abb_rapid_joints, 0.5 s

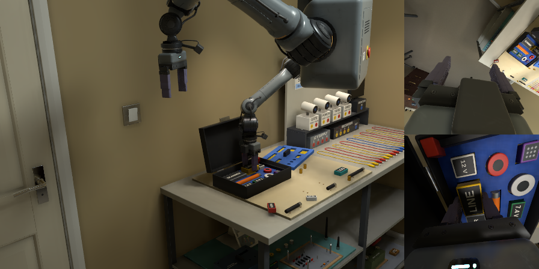R joints 50 44 -93 77 -52 -20 49, 418 -312 65, 0 0 -100, -93 37 0, 47. L joints -38 136 45 113 -72 30 149, 448 291 545, 0 0 -100, 0 -100 0, 94. Torso joints 749. Base. Camera -228 1445 803, 43 -85 -29, -90 -44 -4
T_ROB_R: MoveAbsJ [50.5,44.4,-93.4,77.0,-51.8,-19.5,48.5], vmax, fine, tool0;
T_ROB_R: g_MoveTo 47.2;
T_ROB_L: MoveAbsJ [-38.2,135.8,45.1,113.1,-72.2,29.9,149.3], vmax, fine, tool0;
T_ROB_L: g_MoveTo 94.0;
Set_torso [749.2];
Set_base [0.0,0.0,0.0];

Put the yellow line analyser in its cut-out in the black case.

T_ROB_R: MoveAbsJ [49.9,43.8,-93.4,75.7,-51.2,-19.4,48.4], vmax, fine, tool0;
T_ROB_R: g_MoveTo 36.1;
Set_base [-0.1,-0.2,0.0];
